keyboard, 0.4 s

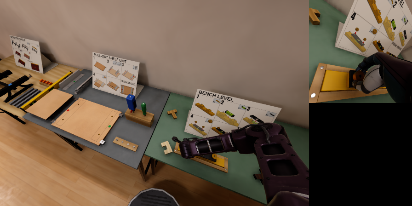R 207 700 256, 0 100 0, 79 0 61, 20, tips 13 23 104, 20 55 105, 6 57 105, -8 33 53, -17 33 48. Base. Camera 1585, 0 77 64, 100 0 0

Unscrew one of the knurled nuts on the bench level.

> a1 f1 q29 x16 thumb -1 0 0 ring 0 0 -1 little 0 0 -1
